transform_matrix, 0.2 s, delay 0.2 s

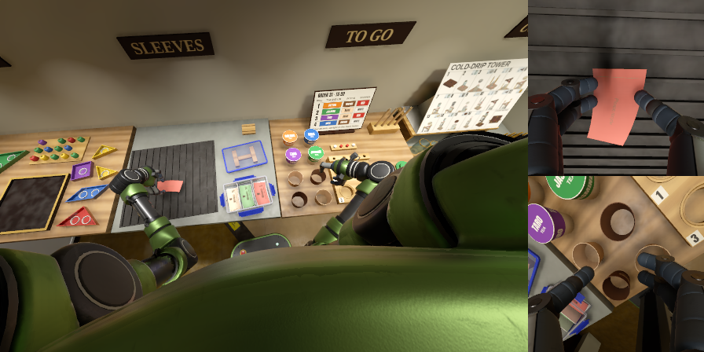R 338 -358 167, 26 9 -96, -71 -65 -26, 49, tips 0 -34 145, 12 32 146, -12 33 147. L 518 408 44, 1 -1 -100, 99 -13 1, 41, tips 0 30 145, 12 -29 146, -12 -29 146. Base. Camera 91 -13 866, 40 -10 -91, -23 -97 0
right matrix: 0.652 -0.712 0.262 0.338 -0.751 -0.654 0.090 -0.358 0.108 -0.256 -0.961 0.167; gripper: 0.049; thumb: 0.000 -0.034 0.145; index: 0.012 0.032 0.146; middle: -0.012 0.033 0.147
left matrix: 0.130 0.991 0.007 0.518 0.991 -0.130 -0.014 0.408 -0.013 0.009 -1.000 0.044; gripper: 0.041; thumb: 0.000 0.030 0.145; index: 0.012 -0.029 0.146; middle: -0.012 -0.029 0.146
base: 0.000 0.000 0.000

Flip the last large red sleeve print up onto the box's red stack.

right matrix: 0.872 -0.348 0.344 0.375 -0.489 -0.629 0.605 -0.231 0.006 -0.696 -0.718 0.192; gripper: 0.050; index: 0.012 0.033 0.146
left matrix: 0.464 0.881 0.095 0.495 0.839 -0.402 -0.367 0.320 -0.285 0.250 -0.925 0.096; gripper: 0.026; thumb: 0.000 0.027 0.144; index: 0.012 -0.026 0.146; middle: -0.012 -0.026 0.146
